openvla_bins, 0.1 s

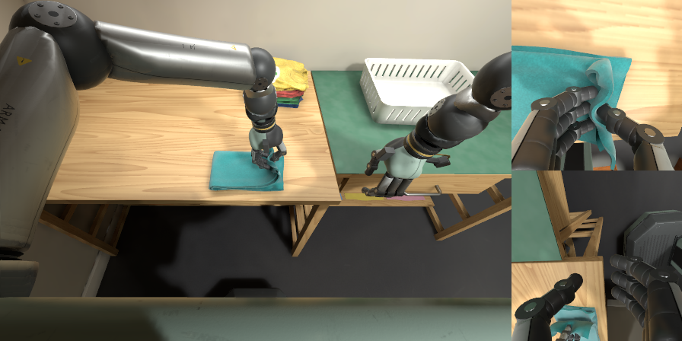R 301 25 566, -14 48 86, -1 87 -49, 35, tips 0 -27 145, 23 26 147, 0 26 147, -23 26 147. L 43 -33 682, 15 56 81, 99 -8 -12, 6, tips 0 9 142, 23 -8 145, 0 -15 147, -23 -7 144. Base. Head 0 55. Camera 596, 0 -57 -82

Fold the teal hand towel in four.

128 128 128 128 128 128 72 128 128 128 128 128 128 128 128 128 128 128 128 131 129 130 128 128 129 0 128 128 128 128 128 128 128 128 128 128 128 128 128 128 128 128 128
